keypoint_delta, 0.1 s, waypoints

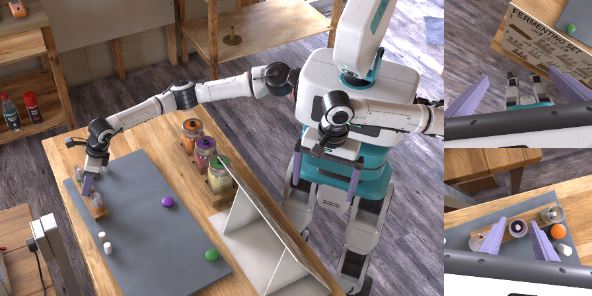R -460 1302 1184, -34 94 -2, -6 0 100, 50. L 246 1000 901, 0 100 0, -91 0 41, 128. Base. Camera 1374, -1 69 72, 100 1 0

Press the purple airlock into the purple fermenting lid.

R500502500498499540503499460 L500500500
